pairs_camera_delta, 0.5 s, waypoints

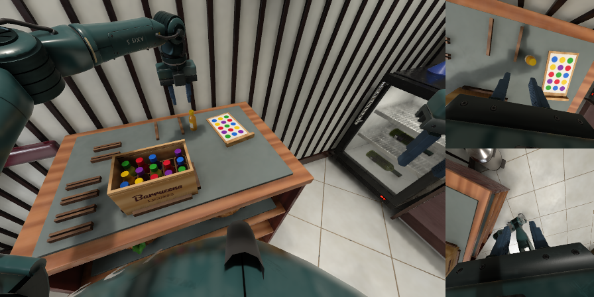R 361 28 302, 0 70 71, 86 35 -36, 40. L -142 -170 581, -5 61 79, 94 -24 24, 40. Base. Head 5 45. Camera 467, 0 -71 -71

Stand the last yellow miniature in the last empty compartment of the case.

R: position x=+0 y=+0 z=+0 | L: position x=+19 y=-5 z=+57 rotation rx=+2.1 ry=-0.3 rz=+0.7 | base forward=+0 left=+0 turn_left=+0.0 | head pan=-0.1 tilt=+0.0
